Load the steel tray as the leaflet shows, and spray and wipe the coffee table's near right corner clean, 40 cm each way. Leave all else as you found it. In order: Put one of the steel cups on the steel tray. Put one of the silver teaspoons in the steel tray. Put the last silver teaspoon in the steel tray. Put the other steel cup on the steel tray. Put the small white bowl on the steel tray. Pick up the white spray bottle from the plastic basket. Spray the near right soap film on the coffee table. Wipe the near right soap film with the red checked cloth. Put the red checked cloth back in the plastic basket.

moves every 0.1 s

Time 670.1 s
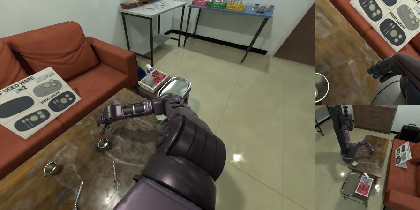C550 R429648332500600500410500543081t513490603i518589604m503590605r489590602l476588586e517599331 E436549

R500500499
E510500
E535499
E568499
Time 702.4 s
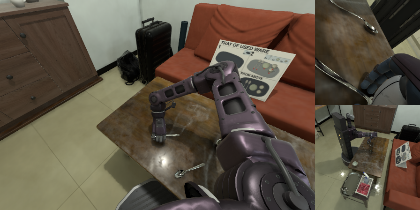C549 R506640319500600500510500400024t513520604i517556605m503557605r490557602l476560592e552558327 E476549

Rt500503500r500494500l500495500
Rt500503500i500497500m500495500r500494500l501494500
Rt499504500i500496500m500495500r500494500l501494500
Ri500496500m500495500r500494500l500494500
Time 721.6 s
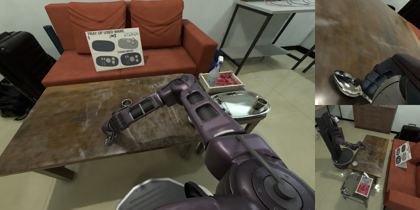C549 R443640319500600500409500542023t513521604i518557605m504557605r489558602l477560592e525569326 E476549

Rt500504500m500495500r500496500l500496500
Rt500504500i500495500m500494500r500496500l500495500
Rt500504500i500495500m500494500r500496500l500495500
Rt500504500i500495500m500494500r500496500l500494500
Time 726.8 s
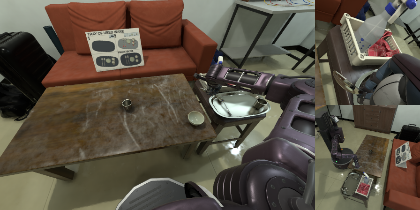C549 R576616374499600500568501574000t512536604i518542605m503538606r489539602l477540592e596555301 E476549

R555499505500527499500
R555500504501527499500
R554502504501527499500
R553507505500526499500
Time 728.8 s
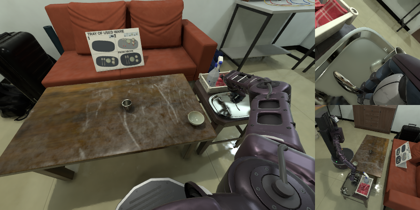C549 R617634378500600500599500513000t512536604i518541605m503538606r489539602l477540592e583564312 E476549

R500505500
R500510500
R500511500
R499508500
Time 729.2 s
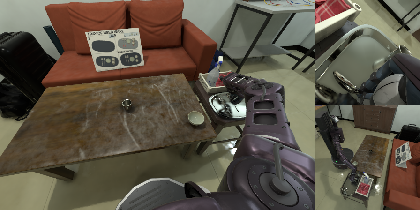C549 R617638378500600500599500513000t512536604i518541605m503538606r489539602l477540592e581567313 E476549

hold
hold
R500499499
hold
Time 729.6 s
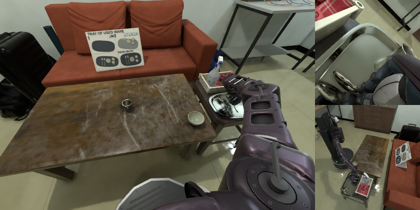C549 R617639378500600500599500513000t512536604i518541605m503538606r489539602l477540592e580568313 E476549

hold
Rt501506498i499495498m500498499
Rt500502499i500498499m500499499
Rt500499500i500501500m500501500r500501500l500501500
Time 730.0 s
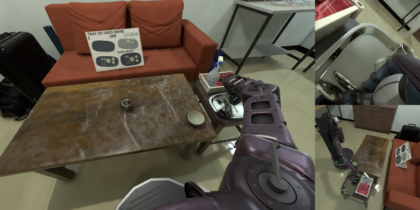C549 R617639378500600500599500513000t512535604i518542605m503538606r489539602l477540592e580568313 E476549

Rt500496500i500505501m500506501r500506500l500505500
Rt500485500i501514500m499518500r500515500l500518500
Rt500486500i500512500m500518500r499515500l500521500
Ri499512499r500511500l500514500
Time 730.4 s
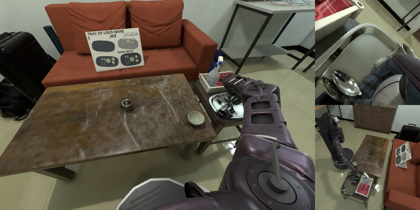C549 R617639378500600500599500513015t512525604i519552606m503552606r489551602l476555593e580568313 E476549

Rm501506499r501509500l501506499
hold
hold
Rm500501500r500501500
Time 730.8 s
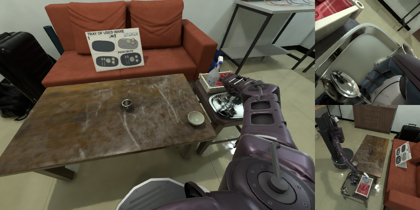C549 R617639378500600500599500513025t512520604i518559605m504558605r490559602l477561592e580568313 E476549

hold
hold
hold
hold
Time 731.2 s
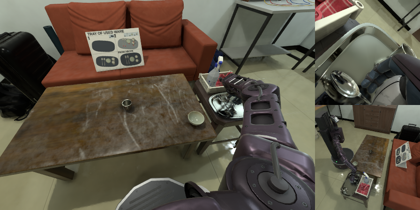C549 R617639378500600500599500513026t512520604i518559605m503559605r490559602l477561592e580568313 E476549

R499492499t500505500i500496500m500495500r500496500l500495500
R499485498
R496482493500499500500i500496500m500495500r500496500l500495500
R492484487t500504500i500496500m500495500r500496500l500495500
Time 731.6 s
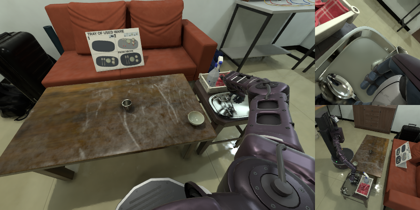C549 R616634377500600500599500513017t513525604i518555605m504554605r490555602l477556592e584564311 E476549

R486490477500498500500t500504500i500496500m500496500r500496500l500496500
R480498468500497500500i500496500r500496500
R478505464500496500500t500503499i500498499r500497500
R479510466499496501500t500501500i500498500
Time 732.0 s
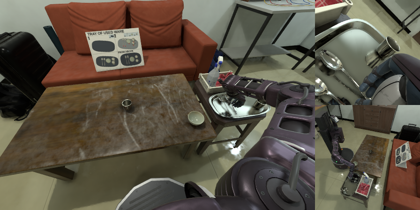C549 R609633366501600501598499518009t513528604i518551605m504550605r490551602l477552592e596559300 E476549

R485514477t500503499i500499500m500499500
R492515488t501507498i500497499m500498499
R497511495t500499500i500501500m499500500
R499506498t500501500i500499500m500499500
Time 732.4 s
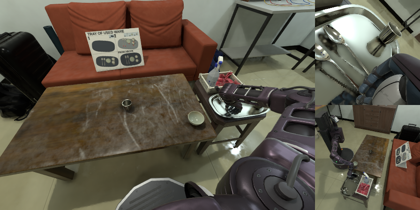C549 R605638359500600500598500520003t513533603i518548604m503549605r490550602l477552592e598560298 E476549

R499503500500500500500t500503499i500499500m500499500
R499502500
R499501500i500499500
R500498500t499495502i500503501m500502500
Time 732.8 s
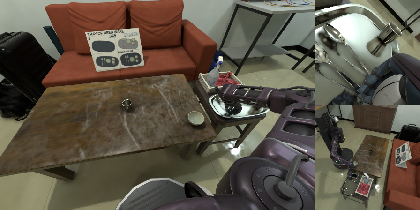C549 R605639359500600500598500520000t513535602i517546604m503548605r490550602l477552592e598560298 E476549

R500491500i500504502
R499486499
R499489499
hold
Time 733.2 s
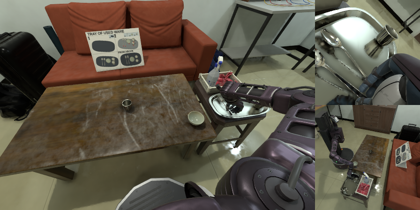C549 R605635359500600500598500520008t512530604i517550605m503550605r490550602l477552592e599559296 E476549

hold
R500500500
hold
R500503498
R501507496
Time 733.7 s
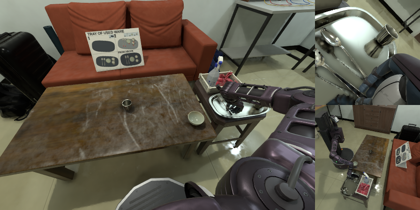C549 R605636359500600500598500520008t512530604i517550606m503550605r490550602l477552592e599559296 E476549

R501507497
R500505499
R499503500
R499502500
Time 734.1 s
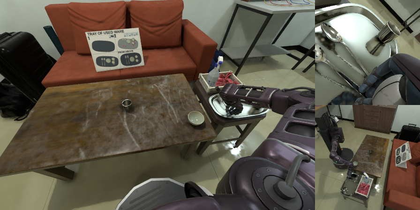C549 R605638358500600500598500520008t512530604i517550606m503550605r490550602l477552592e598559297 E476549

hold
hold
R500499499
R500498499
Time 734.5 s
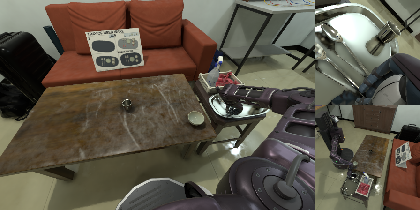C549 R606638358500600500598500520008t512530604i517550605m503550605r490550602l477552592e598560297 E476549

R499497500
R499494500
R499487500
R500479499
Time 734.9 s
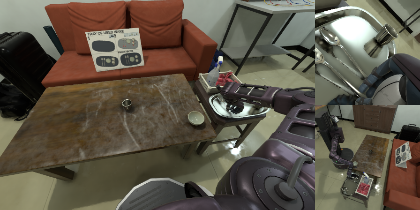C549 R605634358500600500598500520008t512530604i517550605m503550605r490550602l477552592e599559296 E476549

R500473499
R500470500
R499475500e504495494
R499485500e502497497
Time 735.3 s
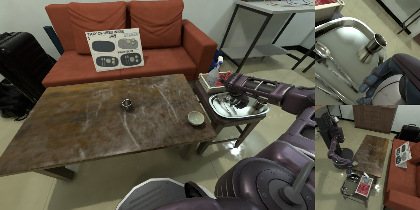C549 R605624358500600500598500520008t512530604i517550605m503550605r490550602l477552592e602557292 E476549

R500491500e502498498
R500495500e501499498
Re501500500
R500499500e500500500
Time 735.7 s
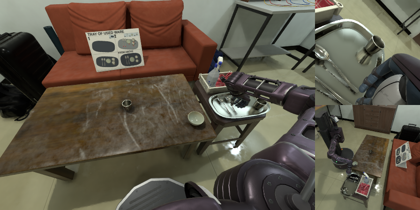C549 R606622358500600500598500520008t512530604i517550605m503550605r490550602l477552592e602556292 E476549

Re500500500
Re500500500
Re500500500
Re500500500
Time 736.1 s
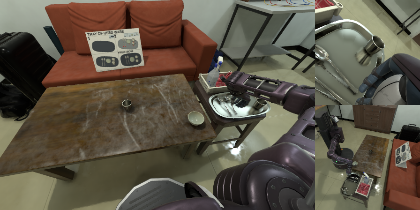C549 R606622358500600500598500520008t512530604i517550605m503550605r490550602l477552592e602556292 E476549

Re500500500
Re500500500
Re500500500
Re500500500
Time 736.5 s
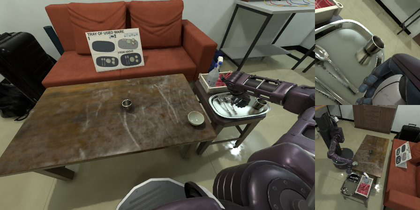C549 R606622358500600500598500520008t512530604i517550605m503550605r490550602l477552592e602556292 E476549

Re500500500
Re500500500
Re500500500
Re500500500
Re500500500
Re500500500
Re500500500
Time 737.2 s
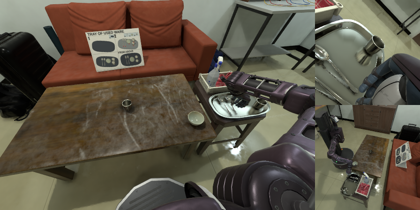C549 R606622358500600500598500520008t512530604i517550605m503550605r490550602l477552592e602556292 E476549

Re500500500
Re500500500
Re500500500
Re500500500
Re500500500
Re500500500
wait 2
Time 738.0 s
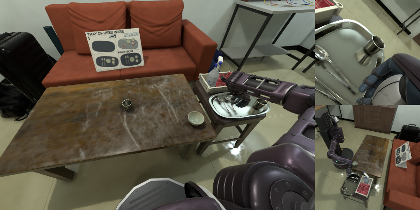C549 R606622358500600500598500520008t512530604i517550605m503550605r490550602l477552592e602556292 E476549

R492500504500498500500
R488499508500497500500
R486498510500496500500
R486498510500496500500
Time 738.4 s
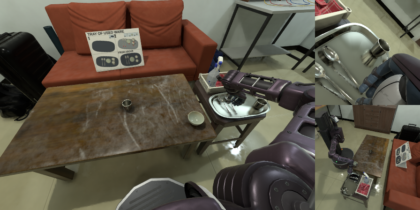C549 R601622362500600500597500524008t512530604i517550605m503550605r490550602l477552592e600555294 E476549

R482498513500495500500
R468497523500491500500
R454497532500487500500
R446497536500485500500
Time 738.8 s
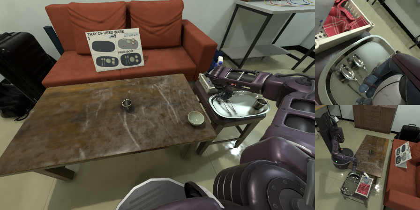C549 R586621372500600500592500538008t512530604i517550605m503550605r490550602l477552592e593554303 E476549

R446497535500485500500
R444497531501485500500
R442497527501485500500
R440496522501485500500
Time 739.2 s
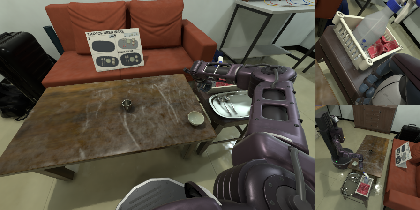C549 R562620385500600500582500558008t512530604i517550605m503550605r490550602l477552592e579554315 E476549

R438497517500485500500
R436497511500485500500
R436497506500485500500
R436497500501486500500
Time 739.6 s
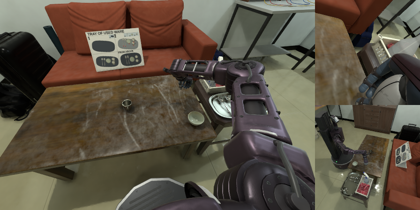C549 R534619389500600500567500574008t512530604i517550605m503550605r490550602l477552592e565555323 E476549

R435497496501487501500
R436497491500487501500
R437497487500487500500
R438497483500488500500
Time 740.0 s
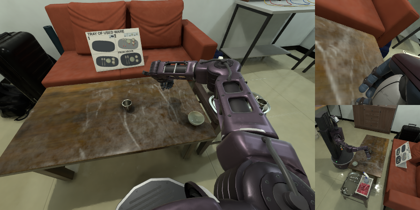C549 R507618385500600500552500586008t512530604i517550605m503550605r490550602l477552592e551556327 E476549

R438497481500489500500
R438497480500489500500
R439497479500489500500
R439498479500489501500
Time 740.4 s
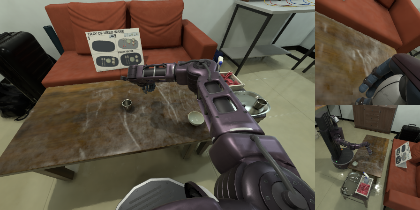C549 R481617376500600500537500593008t512530604i517550605m503550605r490550602l477552592e536557328 E476549

R440499479500489501500
R446500482500491500500
R453501484500492500500
R466505488501494500500
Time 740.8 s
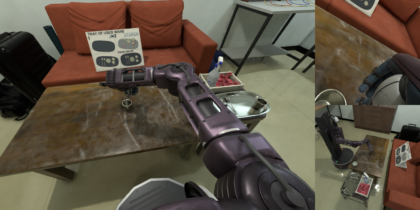C549 R460618369501600499525501597008t512530604i517550605m503550605r490550602l477552592e519559326 E476549

R478508492501496501500
R489506496
R496502498500499500500e488471498
Re486460497
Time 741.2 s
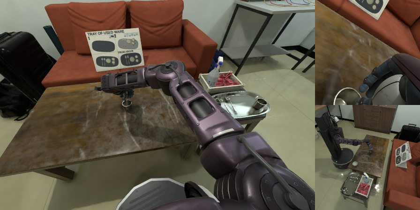C549 R455621368500600500522500598008t512530604i517550605m503550605r490550602l477552592e513557324 E476549

hold
hold
Re497490499
R500499499
Re497490499
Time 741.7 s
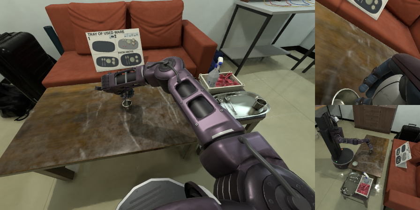C549 R456621368500600500522500598008t512530604i517550605m503550605r490550602l477552592e512554324 E476549

hold
Rt500498501i500502501m500500501
Rt500489502i501513502m500507502r500496497l500498500
Rt500478502i502527502m500516503r502485485l504489494
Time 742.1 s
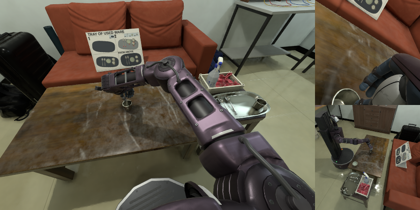C549 R456621368500600500522500598019t512524606i518557607m503554606r489548600l477551592e512553324 E476549

Rt501469500i502529500m501527502r502481468l506481480
Rt501473498i501525497m502528500r503489464l505483467
Rt501481497i501515496r501498472l503492468
Rt500489497m501511498r499502484
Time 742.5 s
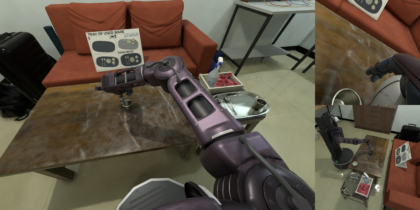C549 R456621368500600500522500598078t513494605i520586605m505583607r492533561l482532556e512553324 E476549

Rm500508498r499502494
Rt500501500i500501499m500504498r500501497l500501496
R500506499500501500500t500506501i500497500m500498499
R499517498500502500500i500497500r500500499
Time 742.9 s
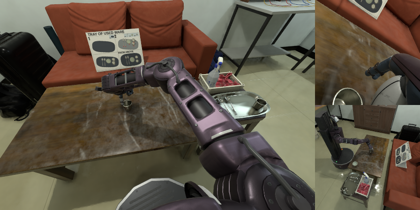C549 R456623368500600500523500597077t513494604i519582607m505586605r492534556l482533551e511554324 E476549

R499524497500502500500t500503500i500500499m500499500
R500524497500502500500t500506501m500498500r500500499l500500499
R500520498t499500500i501503498m500498500
R499517499t500504501i500506499
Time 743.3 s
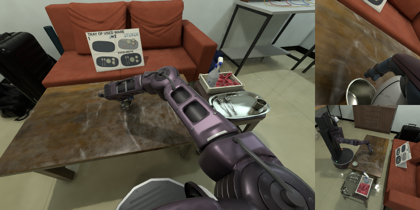C549 R456632367500600499525501597071t513498605i520579607m505584605r492534555l482533550e509561323 E476549

R500511499t500507501i500503499m500496500r500500498l500500498
Rt501500500i500505498m500499500r500499500l500500501
Rt500503500i500501500m500497500r500500499l500500499
Rt500494499i500500499m500501500r500500501l500500501
